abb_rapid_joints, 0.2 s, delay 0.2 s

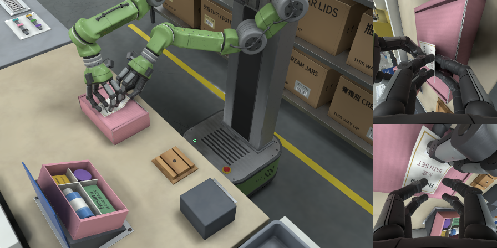R joints -12 36 33 22 52 -101 -77, 653 21 90, 4 37 -93, -51 81 31, 27, tips 19 -21 146, 18 23 146, -18 23 147, -18 -22 146. L joints -34 -19 49 70 -11 -71 61, 579 -2 89, 77 2 -64, -64 -2 -77, 0, tips 18 6 146, 18 -7 146, -18 -7 146, -18 6 146. Torso joints 731. Base. Camera 1044 966 977, -43 -56 -70, -79 61 0
T_ROB_R: MoveAbsJ [-12.5,36.3,33.1,21.5,52.4,-101.2,-77.1], vmax, fine, tool0;
T_ROB_R: g_MoveTo 27.2;
T_ROB_R: Set_thumb [18.6,-20.7,146.3];
T_ROB_R: Set_index [18.4,22.5,146.1];
T_ROB_R: Set_middle [-18.4,23.1,146.8];
T_ROB_R: Set_ring [-18.4,-22.4,146.3];
T_ROB_L: MoveAbsJ [-33.9,-19.0,49.2,70.3,-11.3,-70.8,60.6], vmax, fine, tool0;
T_ROB_L: g_MoveTo 0.0;
T_ROB_L: Set_thumb [18.1,5.8,146.0];
T_ROB_L: Set_index [18.4,-7.1,145.9];
T_ROB_L: Set_middle [-18.4,-6.8,146.4];
T_ROB_L: Set_ring [-18.4,5.9,145.9];
Set_torso [730.5];
Set_base [0.0,0.0,0.0];

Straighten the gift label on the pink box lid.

T_ROB_R: MoveAbsJ [-12.4,36.3,32.6,21.3,52.5,-101.0,-77.4], vmax, fine, tool0;
T_ROB_R: g_MoveTo 34.3;
T_ROB_R: Set_thumb [18.7,-27.8,148.4];
T_ROB_R: Set_index [18.4,22.9,146.2];
T_ROB_R: Set_middle [-18.4,23.3,146.1];
T_ROB_R: Set_ring [-18.4,-22.6,146.3];
T_ROB_L: MoveAbsJ [-33.5,-18.2,49.6,69.9,-10.6,-71.4,60.0], vmax, fine, tool0;
T_ROB_L: Set_thumb [18.1,2.6,144.5];
T_ROB_L: Set_index [18.4,-4.1,144.9];
T_ROB_L: Set_middle [-18.4,-1.8,144.4];
T_ROB_L: Set_ring [-18.4,1.9,144.9];
Set_base [0.1,0.0,0.0];
